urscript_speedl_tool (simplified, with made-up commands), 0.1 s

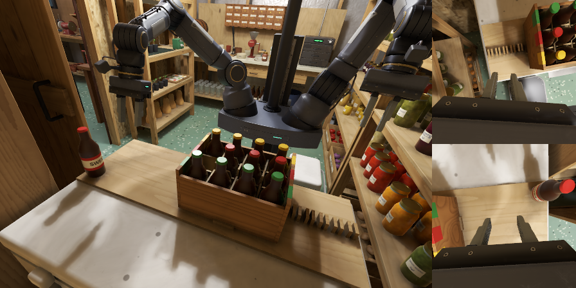R -244 280 557, -9 97 -24, -93 0 37, 49. L 391 205 446, -21 94 -27, -80 0 60, 23. Base. Camera 500, 3 53 85, 100 -5 0

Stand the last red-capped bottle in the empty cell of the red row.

right: speedl(in_tool([0.084, 0.222, 0.033, 0.00, 0.00, 0.00]), a=5)
right: rq_move(142)
left: speedl(in_tool([0.000, 0.000, 0.000, 0.00, 0.00, 0.00]), a=5)
left: rq_move(201)
set_base([0.000, 0.000, 0.00])
